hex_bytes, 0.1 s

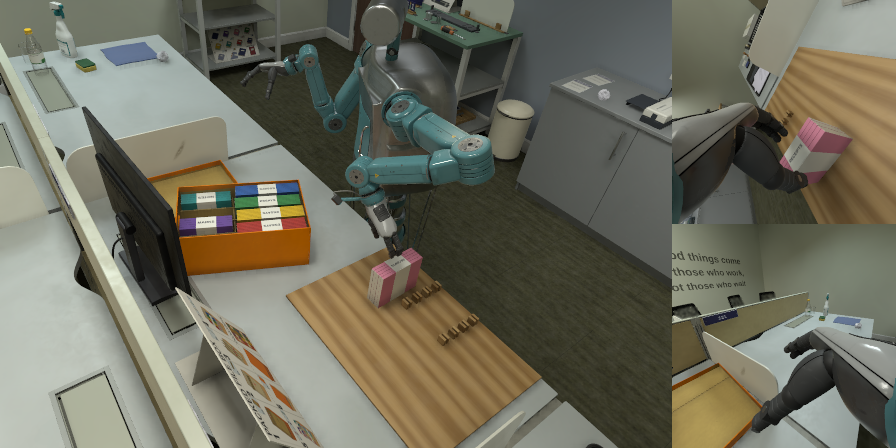R -234 800 1654, -50 70 -52, -80 -12 59, 96, tips 15 -12 123, 21 106 124, 4 106 125. L 198 914 992, 20 96 21, -53 -7 85, 64, tips 15 -8 124, 21 -86 125, 4 -86 125. Base. Camera 1862, 4 65 76, 100 -7 0

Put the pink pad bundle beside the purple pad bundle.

80080080080080080000080080080080080080080080080078F79F82582479179454D800800800800800800800800800800800800
